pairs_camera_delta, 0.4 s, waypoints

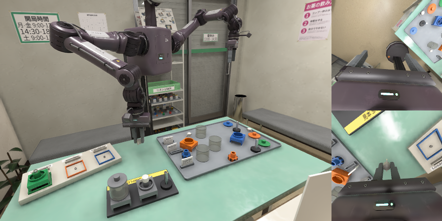R -117 129 699, 5 94 35, -100 2 6, 20. L 436 -335 1054, 5 94 35, -53 32 -79, 110. Base. Camera 452, -5 -94 -35

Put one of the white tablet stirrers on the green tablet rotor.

R: position x=-90 y=+9 z=-42 rotation rx=+0.6 ry=+12.9 rz=+4.7 grip=-9 | L: position x=+0 y=+0 z=+0 rotation rx=-0.1 ry=+0.0 rz=+0.0 | base forward=+0 left=+0 turn_left=+0.0
